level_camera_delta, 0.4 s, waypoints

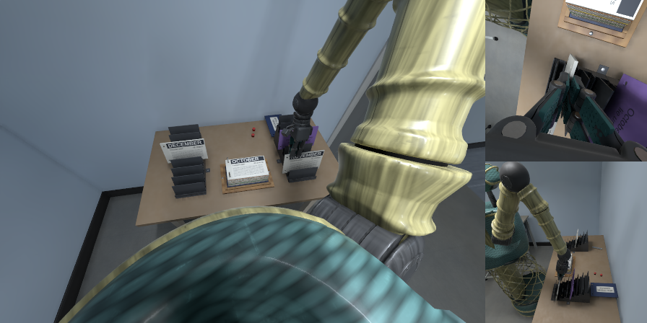R 236 588 476, 4 97 -24, -16 24 96, 4. Base. Head -30 54. Camera 1476, 0 81 59, 100 0 0

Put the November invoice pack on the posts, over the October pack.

R493459510500500500496 B500500500 E504498
